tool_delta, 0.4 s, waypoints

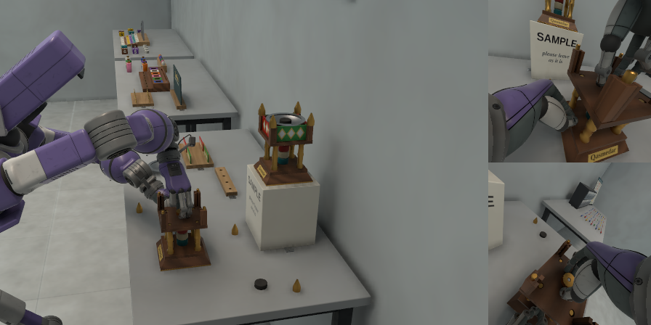R -156 690 1249, 0 100 0, 39 0 -92, 32, tips 15 23 124, 24 70 126, 6 70 125, -10 43 56. L -170 786 1303, 18 70 -69, -97 1 -24, 0, tips 19 -40 124, 17 -51 124, 7 -44 72, -10 -40 64. Base. Camera 833, 1 40 92, 100 -2 0

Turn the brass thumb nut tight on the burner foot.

R501500500501500403501t500499500i500501500m500501501r500498508 L495500505499499499500t496500500i500498501m500500499r500500500 B500500500
